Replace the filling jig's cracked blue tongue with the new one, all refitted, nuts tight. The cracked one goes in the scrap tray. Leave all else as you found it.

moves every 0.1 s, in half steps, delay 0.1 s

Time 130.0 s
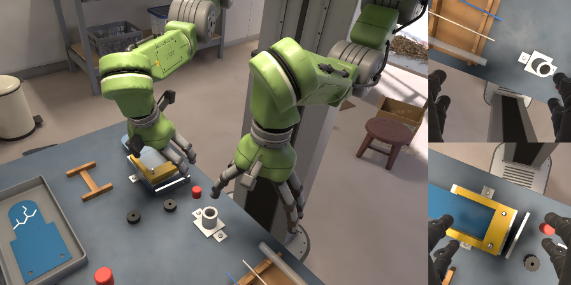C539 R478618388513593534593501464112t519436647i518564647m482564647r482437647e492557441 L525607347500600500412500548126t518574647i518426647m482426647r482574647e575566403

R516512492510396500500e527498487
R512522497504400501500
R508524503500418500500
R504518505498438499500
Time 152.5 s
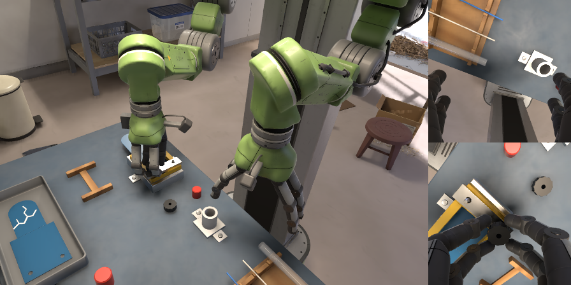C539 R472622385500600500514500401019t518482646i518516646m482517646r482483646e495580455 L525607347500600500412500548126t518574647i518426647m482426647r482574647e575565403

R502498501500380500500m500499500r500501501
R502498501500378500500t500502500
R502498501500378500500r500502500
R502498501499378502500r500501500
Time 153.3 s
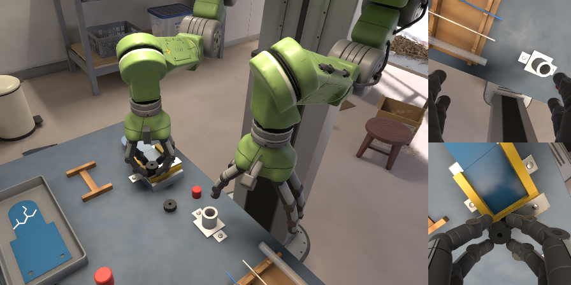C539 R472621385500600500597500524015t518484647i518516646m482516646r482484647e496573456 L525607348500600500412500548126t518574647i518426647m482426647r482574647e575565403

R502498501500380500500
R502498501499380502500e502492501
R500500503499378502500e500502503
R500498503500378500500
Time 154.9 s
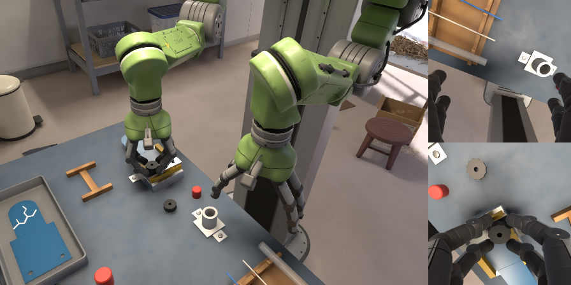C539 R472621385500600500402500480015t518484647i518516646m482516646r482484647e496564458 L525607348500600500412500548126t518574647i518426647m482426647r482574647e575565403

Rt500503500i500498500m500498500r500503500
R500498503500502500500t500505500i500496500m500496500r500505500
Rt500505500i500496500m500496500r500505500
R500498503500504500500t500505500i500495500m500496500r500505500
R500500500t500505500i500495500m500496500r500505500
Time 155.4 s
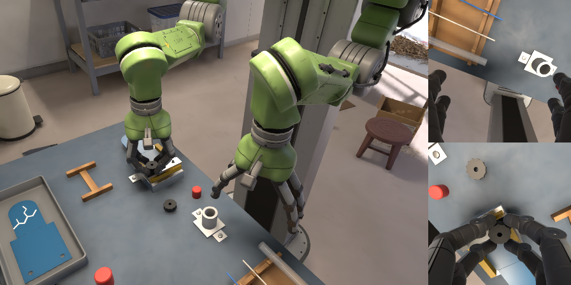C539 R472621385500600500402500481007t518489647i518512646m482512646r482489647e496564458 L525607347500600500412500548126t518574647i518426647m482426647r482574647e575565403

R500500500500510500500t500505500i500495500m500496500r500505500
R502500501500550500500t500505500i500495500m500495500r500502500
R500498503500594500500i500495500m500495500r500500499
R499500502500618500500t500502499i500498500m500497500r500501500
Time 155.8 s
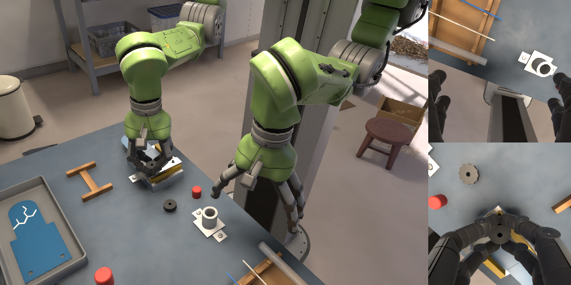C539 R472621385500600500400500506000t518493648i518507647m482509647r482493647e496565458 L525607348500600500412500548126t518574647i518426647m482426647r482574647e575565403

R499500502499622502500t500508496i500491496m500492496r500509496
R502500501499622502500t500513494i500484492m500485492r500517493
R502500501500622500500t500516492i500480489m500480489r500522489
R499498502500622500500r500520490
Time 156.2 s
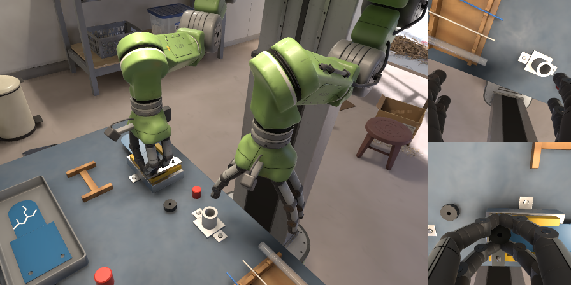C539 R472621385500600500441500581000t519495647i518506647m482507646r482495646e496570457 L525607347500600500412500548126t518574647i518426647m482426647r482574647e575565403

R499498502500622500500
R500498500500622500500
R499498502500622500500
R500498503500622500500m500483491
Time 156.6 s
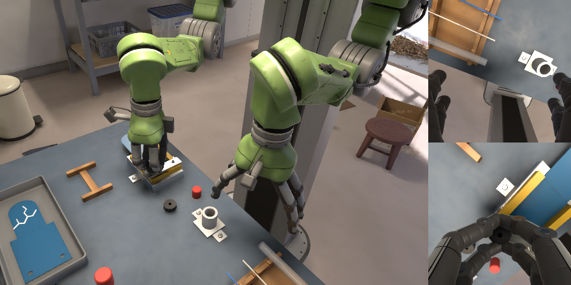C539 R472621385500600500526500597000t519497646i518503645m482505645r482499645e496575456 L525607347500600500412500548126t518574647i518426647m482426647r482574647e575565403

R500498503500622500500
R500498503500622500500
R502498501500622500500
R502498501500622500500e499512494
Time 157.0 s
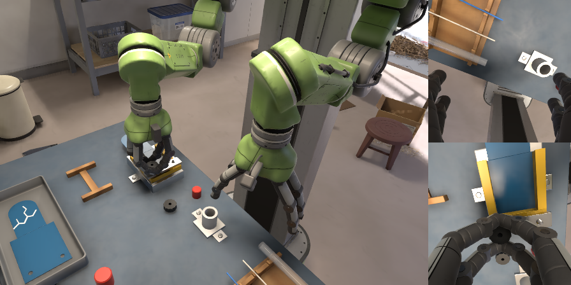C539 R472621385500600500595500531000t519497646i518503645m482505645r482499645e495581455 L525607347500600500412500548126t518574647i518426647m482426647r482574647e575565403

R502498501500622500500
R502498501500622500500e498500499
R502498501500620500500e500496503
R502498501500622500500e500496503
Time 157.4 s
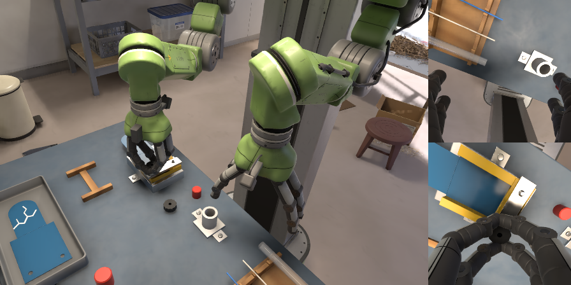C539 R472621385500600500589500455000t519496646i518503645m482505645r482499645e495582454 L525607347500600500412500548126t518574647i518426647m482426647r482574647e575565403

R502498501498622499500e500502500
R502498501498622499500e500502500
R502498501500622500500e500502500
R502498501500622500500e500500500
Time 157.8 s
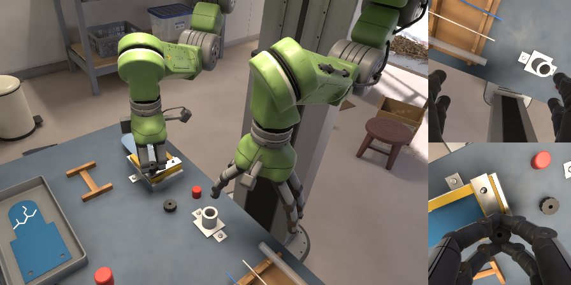C539 R472621385500600500522500403000t519496646i518503645m482505645r482499645e495581455 L525607348500600500412500548126t518574647i518426647m482426647r482574647e575565403

R502498501500622500500e500500500
R502498501500622500500e500502500
R502498501500622500500
R502498501499622502500
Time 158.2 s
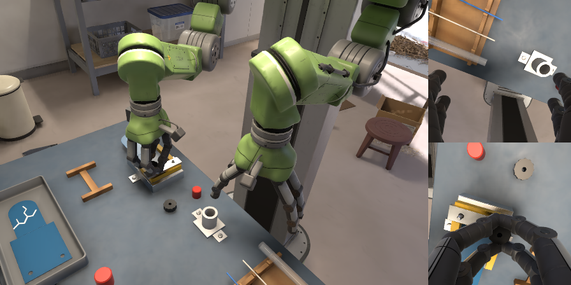C539 R472621385500600500438500421000t519496646i518503645m482505645r482499645e495582454 L525607348500600500412500548126t518574647i518426647m482426647r482574647e575565403

R500498500499614502500
R500498500500574500500
hold
hold
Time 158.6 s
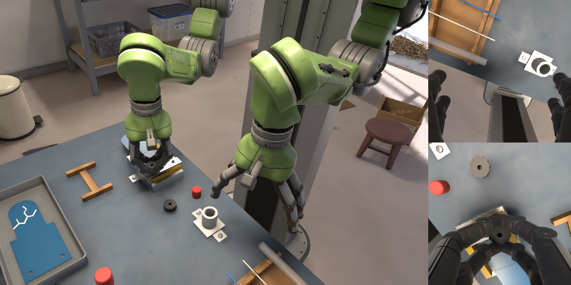C539 R472622385500600500403500475000t519496646i518503645m482504645r482499645e495585453 L525607348500600500412500548126t518574647i518426647m482426647r482574647e575565403

hold
Rt499511494i500486492m500486492r500513493
R500498500500490500500t499502498i500496497m500496497r500502498
R502498501500448500500t499492500i500508501m500507501r500490501
R502498501500404500500t499488501i500512502m500511502r500486502
